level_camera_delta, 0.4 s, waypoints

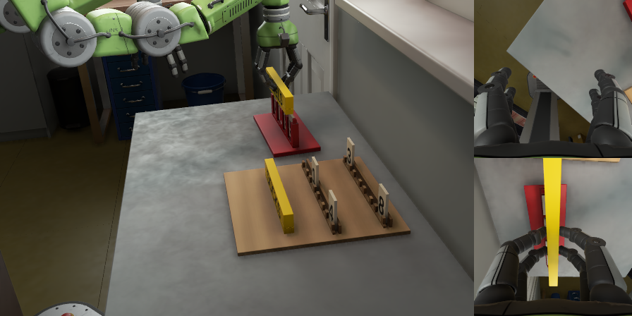R 66 437 1198, -1 100 -1, -99 -1 -17, 12, tips 19 -14 146, 18 15 146, -18 14 146, -18 -14 146. L -235 416 1325, 0 100 0, 78 0 -62, 126, tips 18 74 147, 18 -74 147, -18 -74 147, -18 74 147. Base. Camera 1389, -4 47 88, 100 8 0

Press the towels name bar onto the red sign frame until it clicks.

R511517528501500499488t500524487i500466481m500467482r500532482 L500500500500500500500 B500500500
